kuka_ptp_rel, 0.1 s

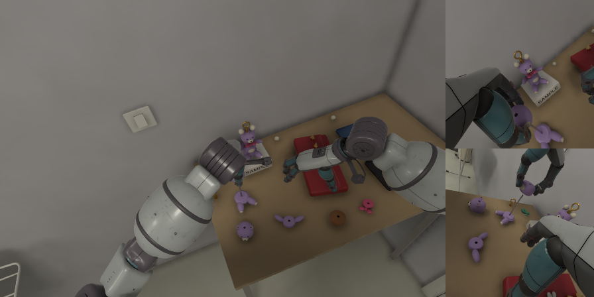R joints 71 18 -54 107 59 -80 -8, 612 143 101, 0 -1 -100, 25 97 -1, 119, tips 21 -14 152, 30 130 154, 6 130 155. L joints 40 60 -11 131 41 -94 54, 593 368 170, 0 -1 -100, -96 -28 0, 44, tips 21 -24 153, 30 -89 155, 6 -89 154. Torso joints 485. Base. Camera 128 224 872, 61 22 -76, 15 -98 -16

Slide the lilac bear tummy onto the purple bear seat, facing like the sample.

L: PTP_REL {A1 -0.02, A2 -0.32, A3 -0.87, A4 0.27, A5 -1.73, A6 -0.65, A7 0.96}
L: GRIP(29.4)
